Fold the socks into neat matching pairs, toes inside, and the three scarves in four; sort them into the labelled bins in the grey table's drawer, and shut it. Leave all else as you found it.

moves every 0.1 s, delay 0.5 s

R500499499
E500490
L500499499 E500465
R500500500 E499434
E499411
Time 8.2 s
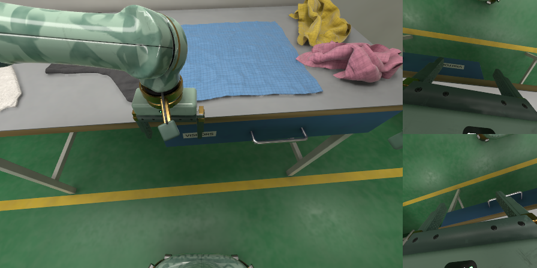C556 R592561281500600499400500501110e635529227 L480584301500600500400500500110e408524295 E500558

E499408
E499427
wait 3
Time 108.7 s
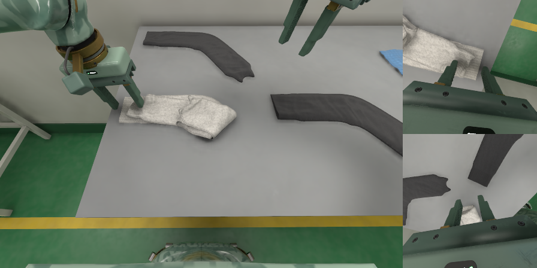C559 R539546321500600500560500420035e600513285 L452577312512599500401512500053e382522279 E500560

L500502499
L500502499
L500502499
L500502499
L500502499
L500502500
L500502500
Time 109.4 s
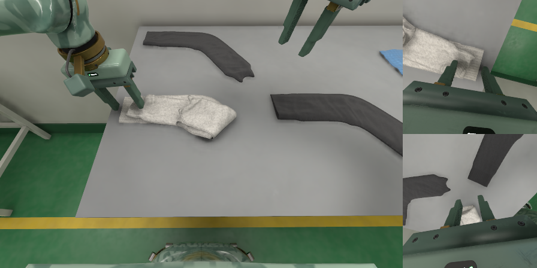C559 R539546321500600500560500420035e600513285 L452578312512599500401512500053e382522279 E500560

L500502499
L500502499
L501502499500500499495
L502502499
L503502499500500500494
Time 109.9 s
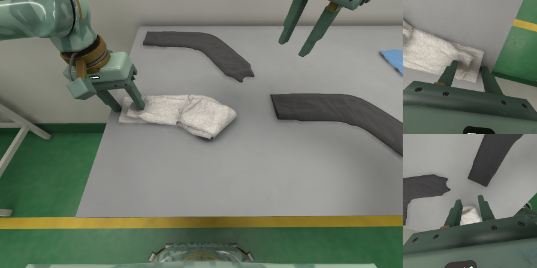C559 R539546321500600500560500420035e600513285 L452579312512599500401512500053e382523279 E500560

L504502499
L505502499500500499494
L505502500
L504501500500501499493
L505501500
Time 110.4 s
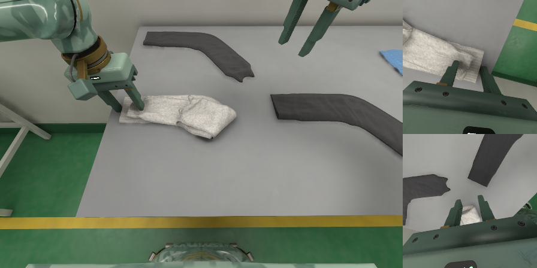C559 R539546321500600500560500420035e600513285 L452580312512599500401512500044e382523279 E500560

L504501500501500499495
L504501500
L504501500500500499494
L504502500
L503502499500500500494
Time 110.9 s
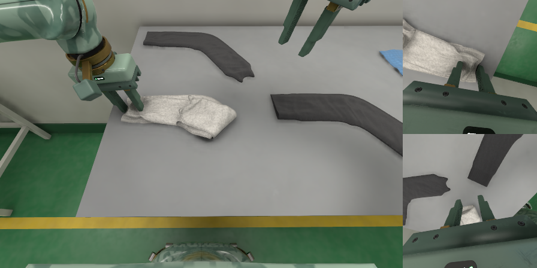C559 R539546321500600500560500420035e600513285 L454580312512599500401512501032e383523280 E500560

L504501499
L504502499500500500492
L504502499
L503502499
L503502499
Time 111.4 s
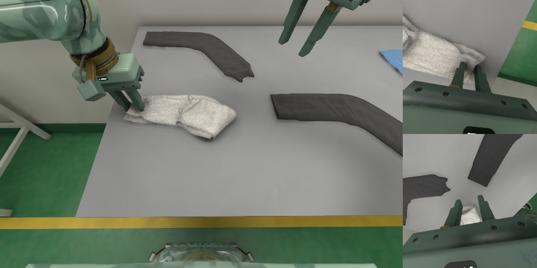C559 R539546321500600500560500420035e600513285 L456580313513599500401513501017e384523281 E500560

L503502499
L503502499
hold
hold
hold
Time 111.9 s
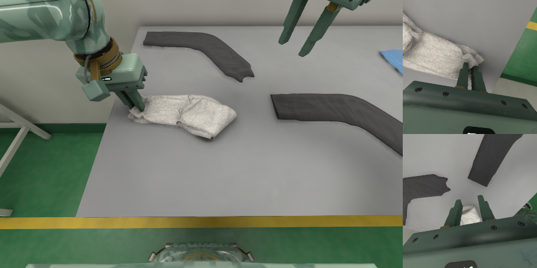C559 R539546321500600500560500420035e600513285 L457580313512599501401512501008e385523282 E500560

L501497499500500501500
L502495499
L503492499500500502495
L503489500500500502500
L503487500500500502500
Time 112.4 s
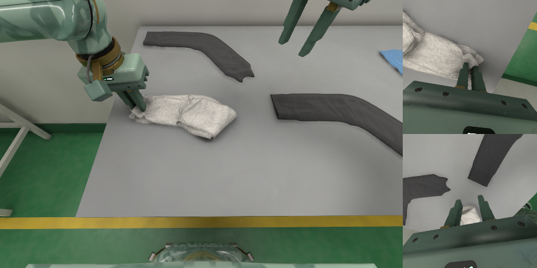C559 R539546321500600500560500420035e600513285 L458580312512599501401512501008e386523282 E500560

L502487499500500502500
L502487499500500502500
L502488500500500502500
L503490499499499502500
L502492499499499502500
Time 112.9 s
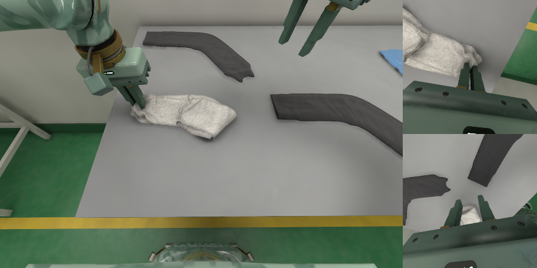C559 R539546321500600500560500420035e600513285 L459575312509600500400509501005e388519284 E500560

L500495500500500501500
hold
L500500499
hold
hold
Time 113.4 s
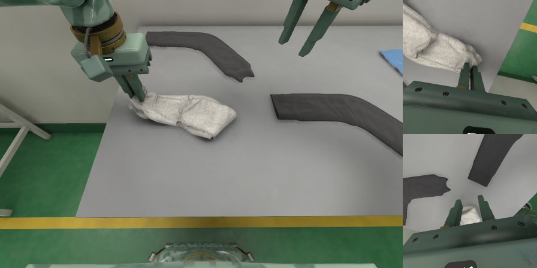C559 R539546321500600500560500420035e600513285 L461569312505600500400505500005e391514284 E500560

hold
L502496499500501502500
L505493499500501503500
L507491500501501503500
L507491500500502503500
L508490499500502504500
L509490499500502504500
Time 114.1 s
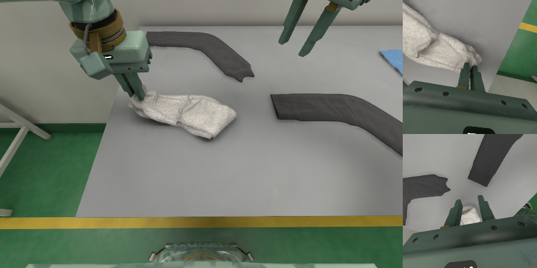C559 R539546321500600500560500420035e600513285 L461569312505600500400505500005e392513285 E500560

L510491499500502504500
L510493499500502505500
L511495499501503505500
L513497499500503505500
L514498499500504505500
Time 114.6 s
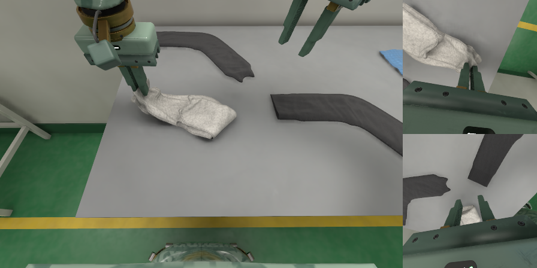C559 R539546321500600500560500420035e600513285 L465564312498600500400498504005e399507287 E500560

L515499499500505504500
L515500497499506504500
L515500496499505504500
L516500496500505504500
L515500496500505505500
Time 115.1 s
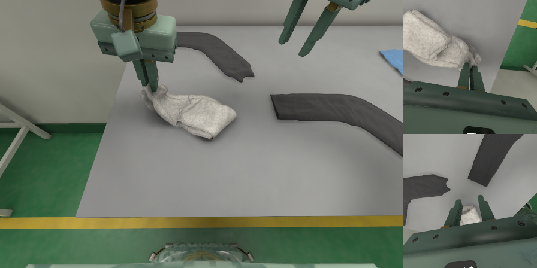C559 R539546321500600500560500420035e600513285 L471562312489599500401489509005e410502290 E500560

L513500496499505505500
L513502497499505503500
L512505497499504503500
L510506496499504503500
L509507496499504503500
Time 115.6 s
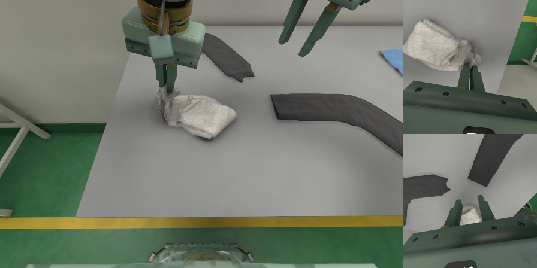C559 R539546321500600500560500420035e600513285 L480562311481598500404481519005e422500293 E500560

L509508496499503503500
L508509496500503503500e513508504
L507509496500503502500
L506508497499503502500
L505506498499502502500
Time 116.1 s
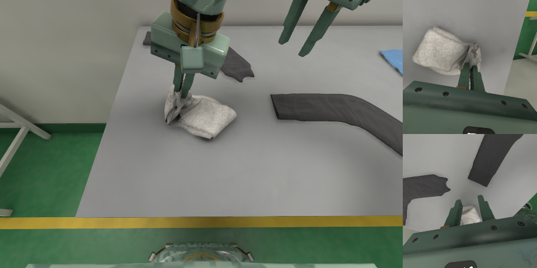C559 R539546321500600500560500420035e600513285 L486564309474597500407475527005e431500294 E500560

L502503498
hold
L500500499
hold
hold
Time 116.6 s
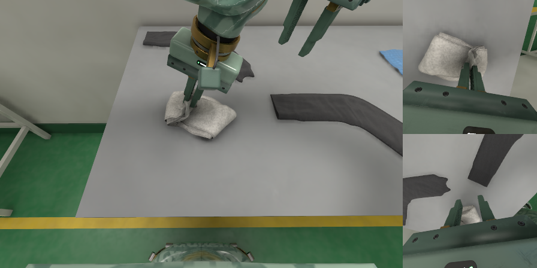C559 R539546321500600500560500420035e600513285 L490569308469595500410471532005e438504296 E500560

L503498498
L506498497
L508498497
L508499497
L508499496
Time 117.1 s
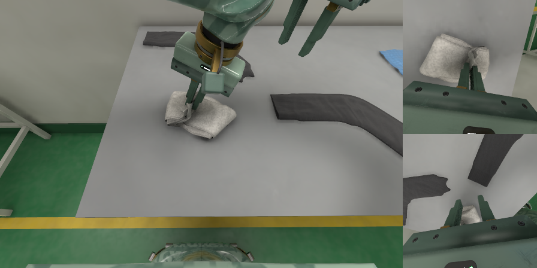C559 R539546321500600500560500420035e600513285 L491570308469595500410471532005e438504296 E500560

L508500496
L508503497
L507506497
L505507497
L503506498
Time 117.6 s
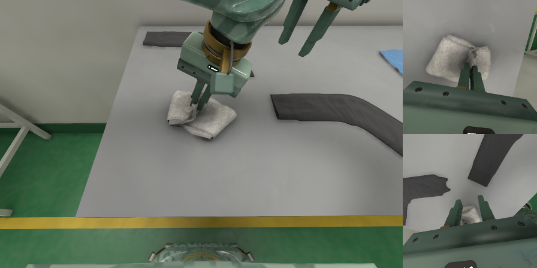C559 R539546321500600500560500420035e600513285 L494569306469595500410471532005e442503295 E500560

hold
L501501499
L500500499
hold
hold
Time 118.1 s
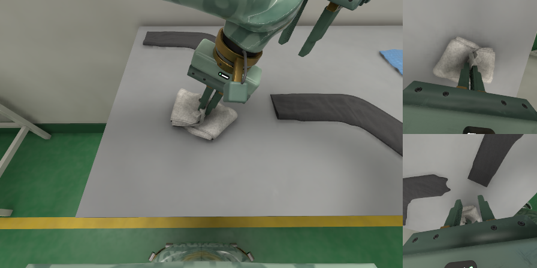C559 R539546321500600500560500420035e600513285 L498572305469595500410470532005e445505296 E500560

hold
L501499499500500498510
L504500499500500491508
L506500499500500486510
L507500498500500484500
L508500498500500484511
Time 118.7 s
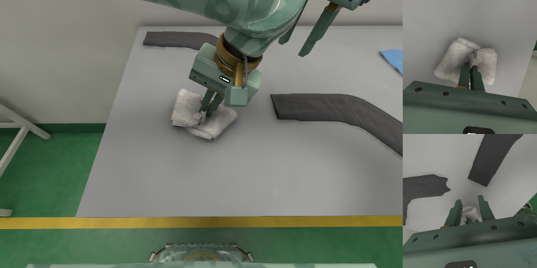C559 R539546321500600500560500420035e600513285 L498573305469595500410471532005e445505296 E500560

L507500498500500484500
L505500498500500487500
L503500499500500493500
hold
hold
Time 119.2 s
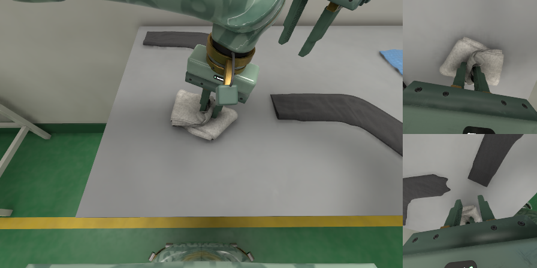C559 R539546321500600500560500420035e600513285 L501573304490599500406490532024e434511298 E500560

L501501499
L504501498
L507501497
L509500496
L509500496
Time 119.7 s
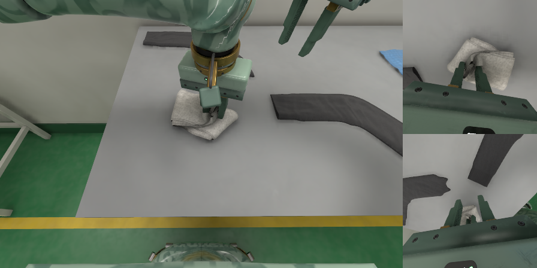C559 R539546321500600500560500420035e600513285 L503573304505600500406505532024e428515299 E500560

L508500496
L508501497
L509501497
L509501496
L508500496
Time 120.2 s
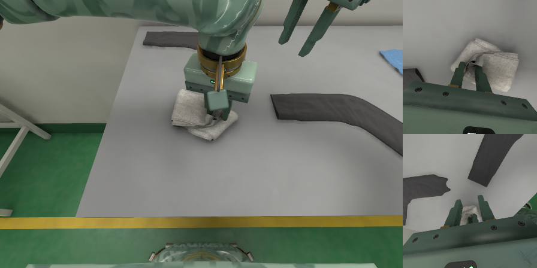C559 R539546321500600500560500420035e600513285 L506574303505600500406504532024e432515299 E500560

L507500497
hold
hold
hold
L500490499
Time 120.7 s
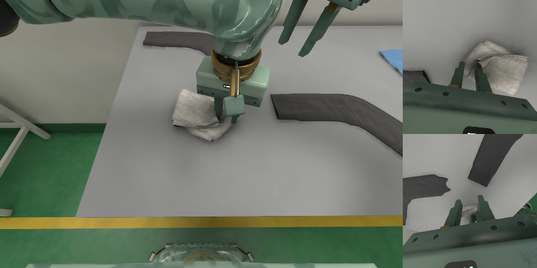C559 R539546321500600500560500420035e600513285 L511575301505600500406504532024e437515299 E500560

L500481499
L500477499
L500476499
L499479500
L499484501501499500500
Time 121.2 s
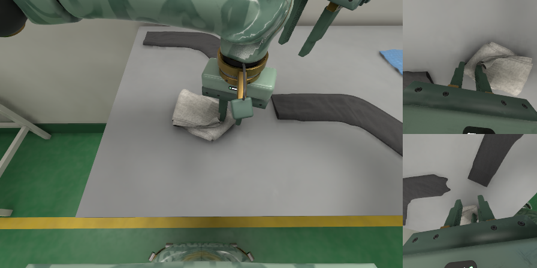C559 R539546321500600500560500420035e600513285 L512574301505600500406504532024e438514299 E500560

R499500500 L496488503503497500500
R499500501 L492490506504495500503
R497501502 L487491511504494500500
R496502503 L483491516504494500500
R496503505 L478492521504495500500
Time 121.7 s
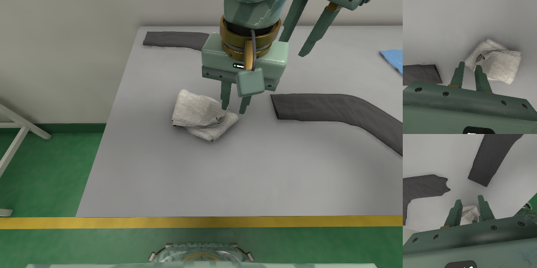C559 R539546321500600500560500420035e600513285 L512563301505600501405505532024e437506297 E500560

R495504506 L474492524505495500504
R494505507 L471493527505494500500
R494505507 L468493530505493501500
R493505507 L466494533505493501500e477504497
R493506508 L466495534505494500504e476507497
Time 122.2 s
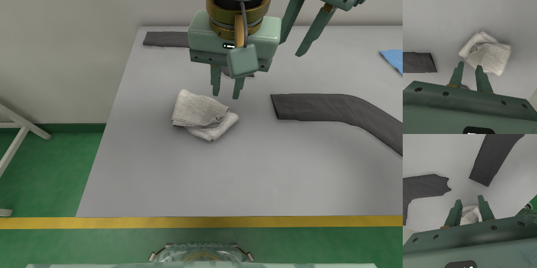C559 R538547322500600500560500420035e598513287 L506557307505600508403503523027e430502295 E500560

R493506509 L467496535505493500500e478508497
R494506509 L468496534505493501500
R494506508 L472497533506494501500
R494506508 L475498532506495500500
R495507508500502500500 L478500531505497500500
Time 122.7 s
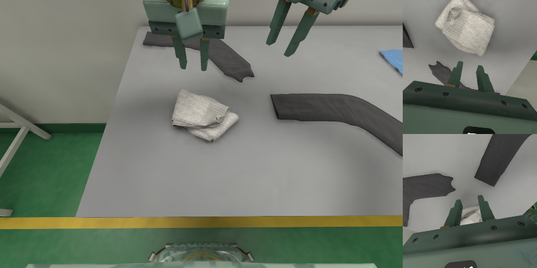C559 R535550326500600500560500420035e594515289 L488554324503598517401501512035e416504293 E500560

R495507507 L481502530506499500500
R495507508501501500500 L482503530506500500500
R496508508501501500500 L482504529506500500500
R496509508500502500500 L484505529506500500500
R496508508 L485507529505500500500
